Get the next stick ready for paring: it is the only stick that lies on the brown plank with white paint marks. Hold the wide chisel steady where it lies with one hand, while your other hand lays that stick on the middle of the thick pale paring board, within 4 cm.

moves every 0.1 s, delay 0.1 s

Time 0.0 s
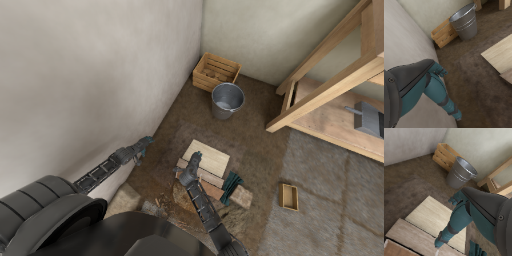C569 R504724277501600500542500591096t515488623i521606624m504606625r487607622e539647180 L426718300500600500457500410096t515512623i521394624m504394625r487393622e375620214

hold
Le504502496
Le509506491
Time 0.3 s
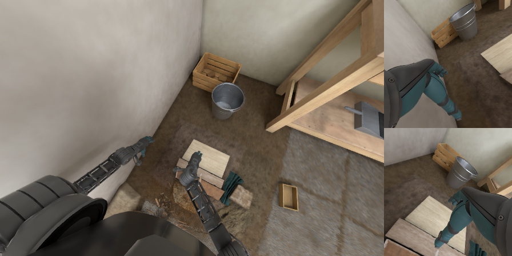C569 R504724277501600500542500591096t515488623i521606624m504606625r487607622e539647180 L426718300500600500457500410096t515512623i521394624m504394625r487393622e375620214

L500500500e514508487
Le516509486
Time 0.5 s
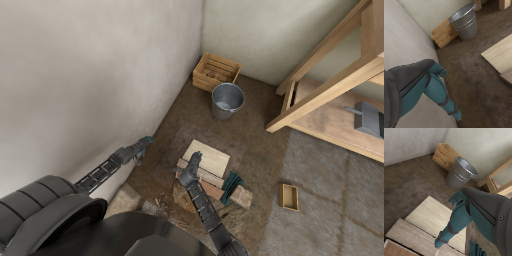C569 R504724278501600500542500591096t515488623i521606624m504606625r487607622e539647180 L426718300500600500457500410096t515512623i521394624m504394625r487393622e376621213

Le514507488
hold
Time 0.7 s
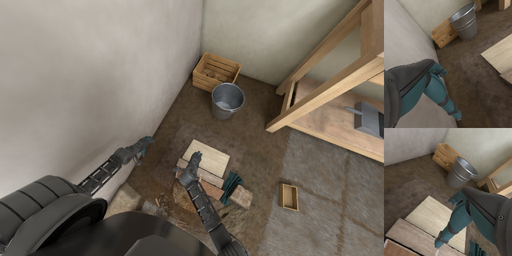C569 R504724277501600500542500591096t515488623i521606624m504606625r487607622e539647181 L426718300500600500457500410096t515512623i521394624m504394625r487393622e380623210

hold
hold
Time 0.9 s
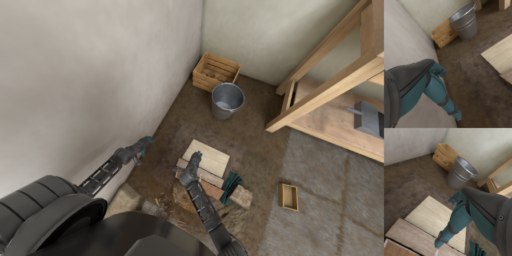C569 R504724277501600500542500591096t515488623i521606624m504606625r487607622e538647181 L426718300500600500457500410096t515512623i521394624m504394625r487393622e381624208

B499500499
B497500493
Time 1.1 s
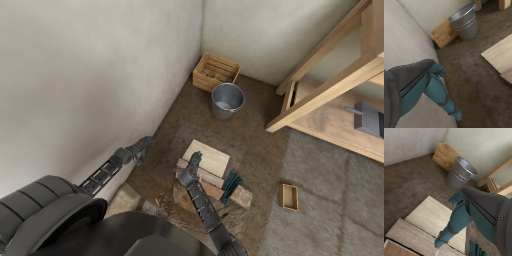C569 R504724278501600500542500591096t515488623i521606624m504606625r487607622e539647180 L426718300500600500457500410096t515512623i521394624m504394625r487393622e381624208

B493500483
B489500472
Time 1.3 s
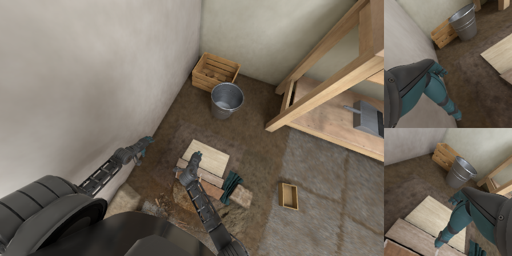C569 R504724278501600500542500591096t515488623i521606624m504606625r487607622e539647180 L426718300500600500457500410096t515512623i521394624m504394625r487393622e381624208

B484500462
B480499453
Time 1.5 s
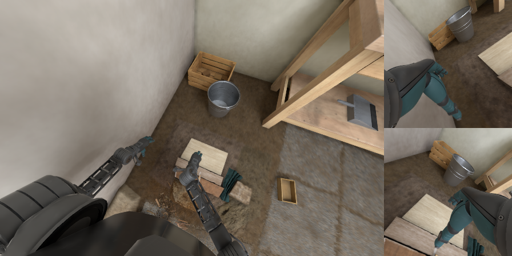C569 R504724278501600500542500591096t515488623i521606624m504606625r487607622e539647182 L426718300500600500457500410096t515512623i521394624m504394625r487393622e382624207

B477498444
B473497437
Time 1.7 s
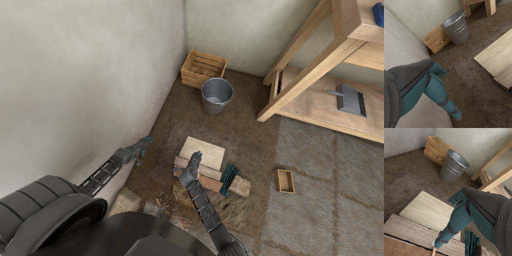C569 R504724278501600500542500591096t515488623i521606624m504606625r487607622e539647183 L426718300500600500457500410096t515512623i521394624m504394625r487393622e382624207

B470496430
B468493425
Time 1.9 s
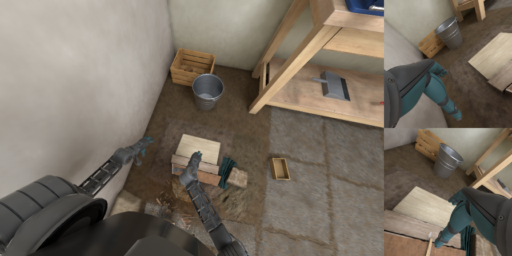C569 R504724278501600500542500591096t515488623i521606624m504606625r487607622e539647183 L426718300500600500457500410096t515512623i521394624m504394625r487393622e382624207

B466491421
B465489419
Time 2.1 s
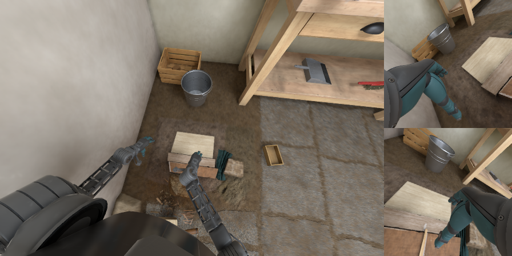C569 R504724278501600500542500591096t515488623i521606624m504606625r487607622e539647184 L425718300500600500457500410096t515512623i521394624m504394625r487393622e382624207

B465487417
B466484417
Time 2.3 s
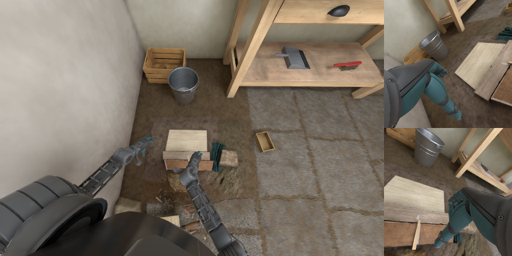C569 R504724277501600500542500591096t515488623i521606624m504606625r487607622e539647184 L426718300500600500457500410096t515512623i521394624m504394625r487393622e381624207

B468482418
B470482421
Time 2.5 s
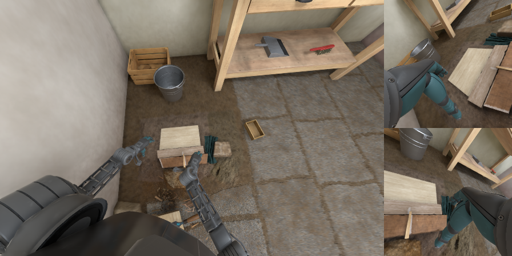C569 R504724277501600500542500591096t515488623i521606624m504606625r487607622e539647184 L426718300500600500457500410096t515512623i521394624m504394625r487393622e381624207

B472482425
B476481430
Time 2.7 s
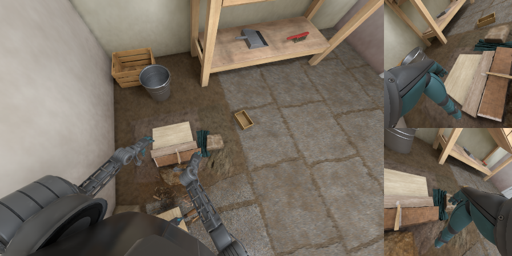C569 R504724277501600500542500591096t515488623i521606624m504606625r487607622e538647184 L426718300500600500457500410096t515512623i521394624m504394625r487393622e381624207

B480481437
B483483444
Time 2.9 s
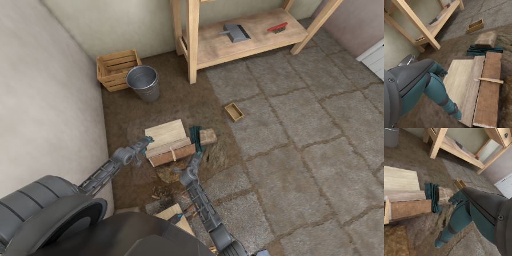C569 R504724277501600500542500591096t515488623i521606624m504606625r487607622e539647183 L425718300500600500457500410096t515512623i521394624m504394625r487393622e381624207

B486486452
B490488461
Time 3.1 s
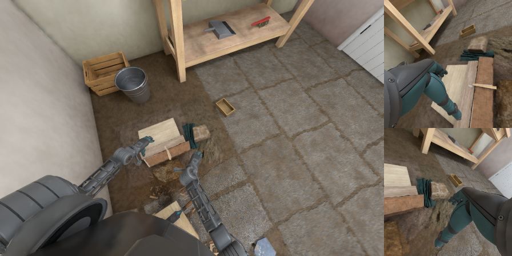C569 R504724277501600500542500591096t515488623i521606624m504606625r487607622e538647183 L426718300500600500457500410096t515512623i521394624m504394625r487393622e381624208

B493491472
B495494482
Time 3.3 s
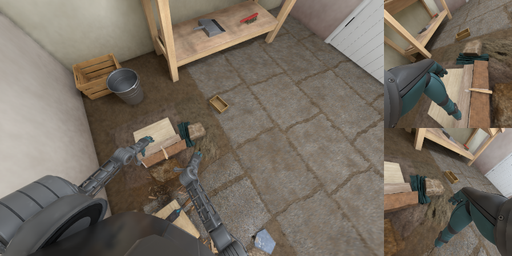C569 R504724277501600500542500591096t515488623i521606624m504606625r487607622e538647182 L426718300500600500457500410096t515512623i521394624m504394625r487393622e381624208

B498497492
hold
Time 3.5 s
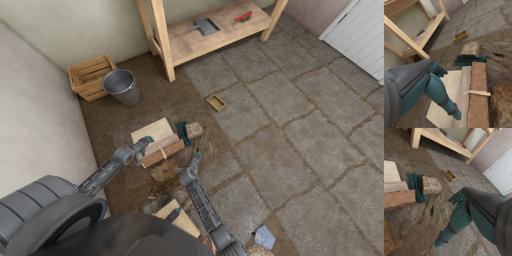C569 R504724277501600500542500591096t515488623i521606624m504606625r487607622e538647181 L426718300500600500457500410096t515512623i521394624m504394625r487393622e381624208

hold
hold
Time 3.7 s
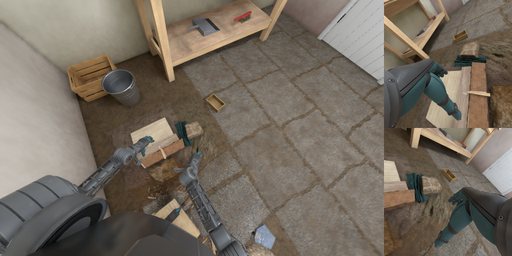C569 R504724277501600500542500591096t515488623i521606624m504606625r487607622e538647180 L426718300500600500457500410096t515512623i521394624m504394625r487393622e381624208

hold
hold
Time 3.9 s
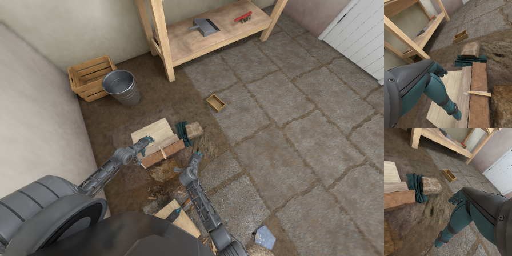C569 R504724278501600500542500591096t515488623i521606624m504606625r487607622e539647180 L426718300500600500457500410096t515512623i521394624m504394625r487393622e381624208

hold
hold
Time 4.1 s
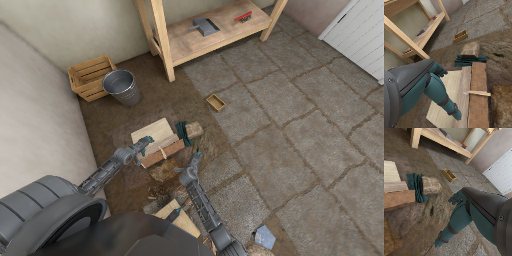C569 R504724277501600500542500591096t515488623i521606624m504606625r487607622e538647181 L426718300500600500457500410096t515512623i521394624m504394625r487393622e381624208

hold
hold
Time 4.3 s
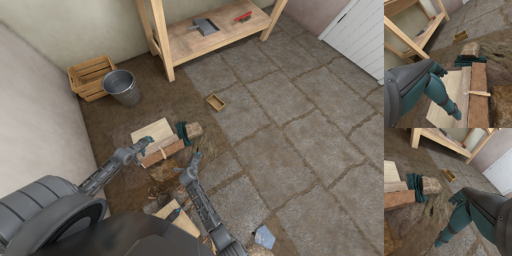C569 R504724277501600500542500591096t515488623i521606624m504606625r487607622e538647181 L426718300500600500457500410096t515512623i521394624m504394625r487393622e381624208

hold
R500501500 L500501500
R500505500e500505500 L500505500e500505500
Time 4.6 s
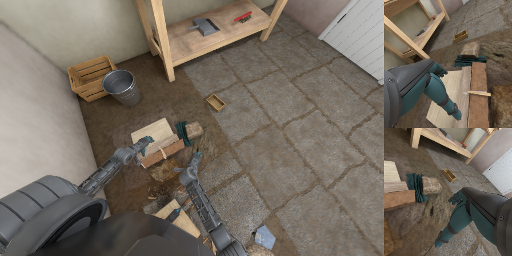C569 R504724277501600500542500591096t515488623i521606624m504606625r487607622e539647181 L426718300500600500457500410096t515512623i521394624m504394625r487393622e381624208

R500508500e500509500 L500508500e500509500
R500507500e500508499 L500507500e500507499
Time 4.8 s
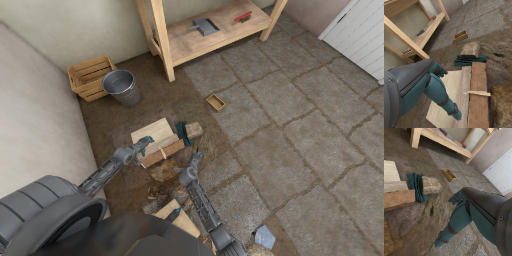C569 R504725278501600500543500591096t515488623i521606624m504606625r487607622e538647181 L426719300500600500457500410096t515512623i521394624m504394625r487393622e381624208

hold
R500500500
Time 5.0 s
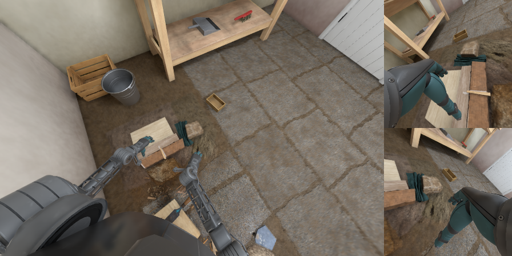C569 R504724277501600500542500591096t515488623i521606624m504606625r487607622e538647180 L426718300500600500457500410096t515512623i521394624m504394625r487393622e381624208

hold
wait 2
Li499500500m500508500r500502501
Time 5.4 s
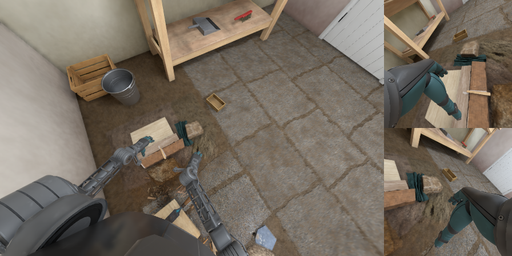C569 R504724277501600500542500591096t515488623i521606624m504606625r487607622e538647180 L426718300500600500457500410096t515512623i521394624m504394625r487393622e381624208

Li497500500m500530494r500525500
Li495500500m501553474r501555484
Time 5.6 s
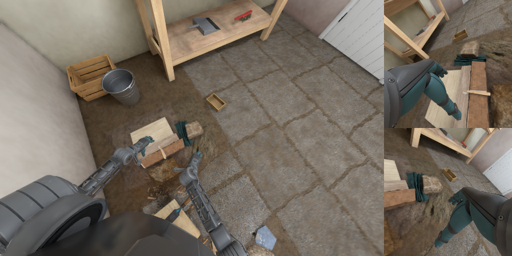C569 R504724277501600500542500591096t515488623i521606624m504606625r487607622e538647180 L426718300500600500457500410096t515512623i521394624m504399625r487395622e381624208

Li495500500m502551453r502559458
Lm502530457r503538446
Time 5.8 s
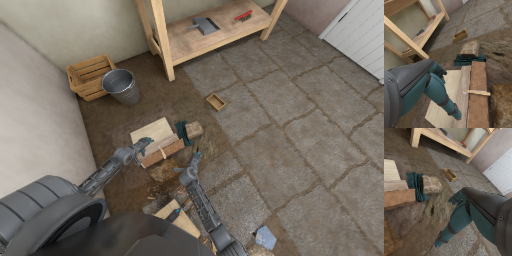C569 R504724277501600500542500591096t515488623i521606624m504606625r487607622e538647180 L426718300500600500457500410087t515512623i518395624m504426618r488422621e381624208

Lr502512464
Lr501502484
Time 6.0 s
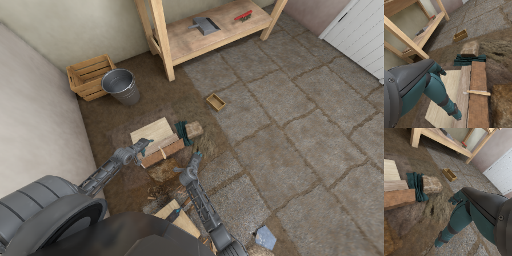C569 R504724277501600500542500591096t515488623i521606624m504606625r487607622e538647180 L426718300500600500457500410072t515512623i515395624m506456578r490459575e381624208

Lr500500495
Lm500500499
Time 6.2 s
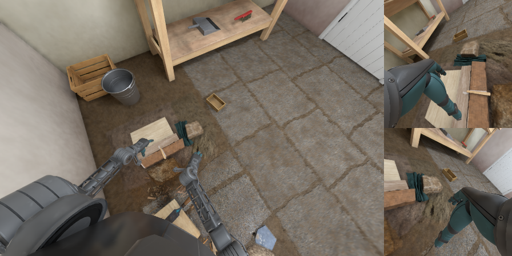C569 R504724277501600500542500591096t515488623i521606624m504606625r487607622e538647180 L426718300500600500457500410072t515512623i515395624m506456575r490460568e381624208

Rt500502501i500498501m500498500r500498500 Lt500498501i500504501
R499503496500497500500t500512501i500488501m500488500r500488500 L501503500500501500500t500488502i500517499
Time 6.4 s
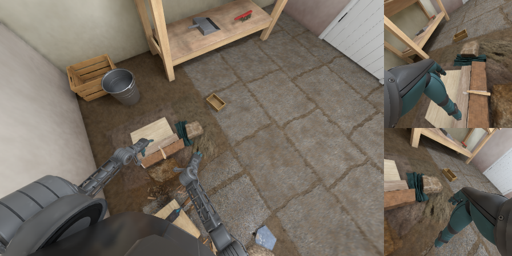C569 R504724277501600500542500591096t515488623i521606624m504606625r487607622e538647180 L426718300500600500457500410072t515512623i515395624m506456575r490459566e381624208

R497507489500494500500t500511501m500488500 L503508501500503500500t500488501i500517497
R496512481499489500500t500513500i500488500m500488500r500489500 L506514502501506500500t500487501i500514492
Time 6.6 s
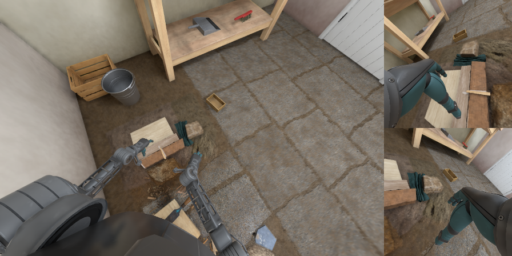C569 R504725276501600500540500592088t515495624i521597626m504599625r488599622e539647180 L426719300500600500456500410061t515507624i515407625m506456574r490459566e381624209

R495515476499485500500t500511500i500489500m500488500r500488500 L508518503501508501500i501513484
R494516474499484500500t500503500i500498500m500499500r500493500 L509520504501508501500i501511487
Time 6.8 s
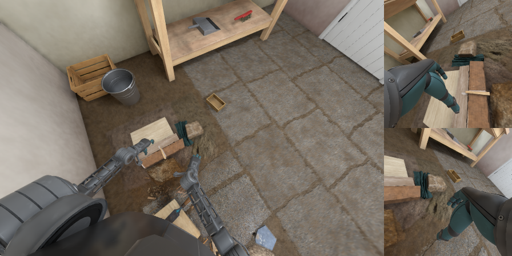C569 R503728272501600499532501595075t515502624i521591625m504592625r488593622e541647178 L427723301500600501451501413047t515498627i515415619m506456574r490459566e381624212

R494515473499483500500t501517500i500490500m500494500r500493500 L510519504502508501500t500500497i501510491
R494513473499483500500t500502500i500500499m500499500 L510517504502509501500t500496493i501509498
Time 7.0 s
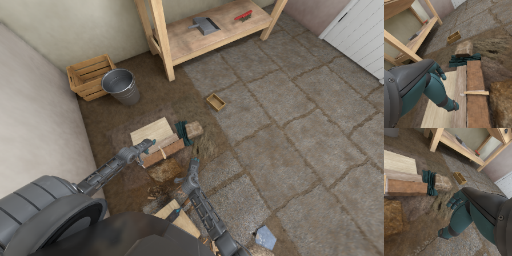C569 R501731266501600499520501598068t515506624i521588626m504589625r488587622e544647175 L429727302499600502446501416041t515496625i516424608m506456574r490459566e380626216

R494512472499483500500t501519498i500490499m500493499 L510516503501509501500t500490486i500505500
R493511472499483501500t499497500i500500499m500496500e521497493 L510516503501509501500t500489483i500504500
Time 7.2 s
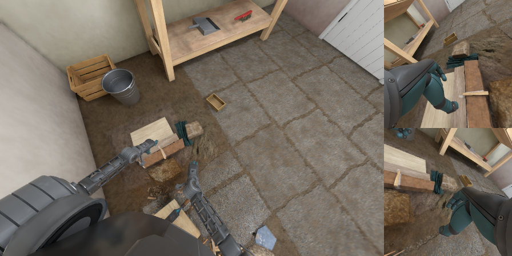C569 R501733262502600498511501599057t516513625i521583625m504587625r488585622e548647173 L430730302498600503442501418038t516495623i517428607m506456574r490459566e380627220

R494510473499483501500i500500501e522497495 L511516503502509501500t500490488i500502500
R495509473499483500500i500503501e520497496 L512514503502509501500t501491494
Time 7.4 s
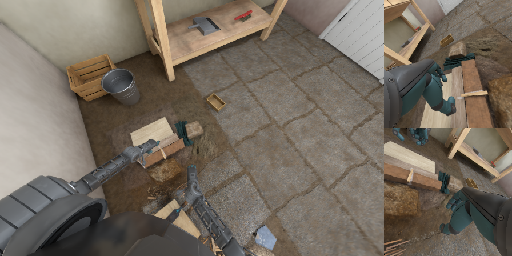C569 R499736256502600498498502600048t516519624i521580625m504584625r488584622e552646171 L432733303497600504437501422028t516486612i517430608m506456574r490459566e379627225

R495509472499483500500 L512514503502509502500t501491499
R494509472498484500500 L512514502502509502500t500494498i501507497m500500499r500500499
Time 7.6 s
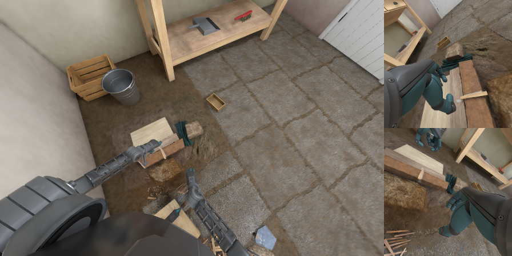C569 R498738249502600497482503598057t515511625i521583626m504583625r488584622e556645170 L435737304496600506431502428021t516480607i517432608m506456574r490459566e380628230

R494510472498484500500 L512514502502508502500t501498500i500501500m500501500r500501500
R494510473499483500500 L512515502502508502500t500500499i500501499m500501500
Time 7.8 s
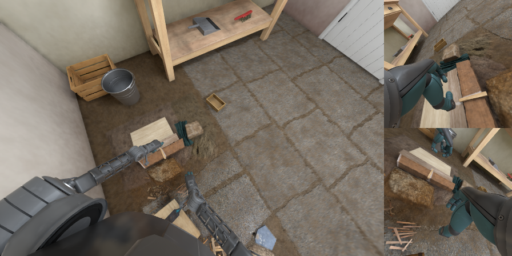C569 R496740243503600496471505596057t515511625i521583626m504583625r488584622e560645169 L437740304495600508426502432015t516475606i518435606m506456574r490459566e381629234

R494510473499483500500 L513516501502508502500t500501501i499496502m500500501
R495511473499483500500 L513516501502509502500t500499500
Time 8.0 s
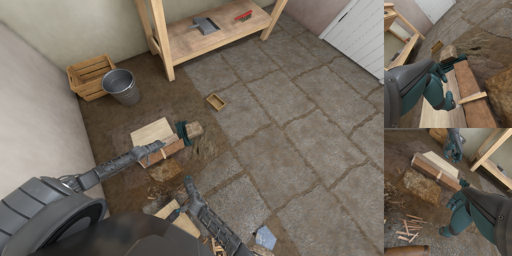C569 R495742237503600496459505591057t515511625i521583626m504583625r488584622e563644169 L440743305494599510423502437015t517476606i518434607m506457574r490460566e383631237

R495512472499483501500 L514517501502509502500i500498501
R496513473499484500500 L512517501502508502500
